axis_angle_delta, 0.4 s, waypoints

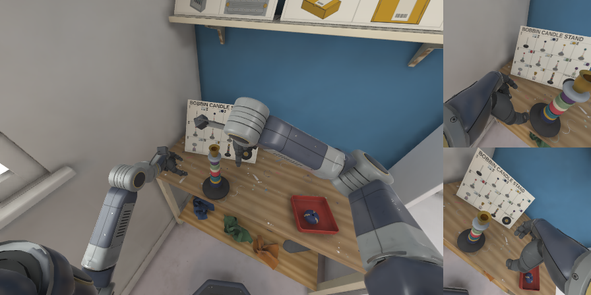R 475 -19 325, 0 -1 -100, 98 -18 0, 60, tips 15 9 124, 24 84 125, 6 84 125, -10 40 66, -21 39 59. L 511 206 196, 30 -56 -77, -88 -48 0, 43, tips 16 -7 125, 15 -87 126, 6 -44 74, -10 -40 66, -21 -38 59. Base. Camera 115 9 705, 71 7 -70, 10 -100 0

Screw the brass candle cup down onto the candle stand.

done
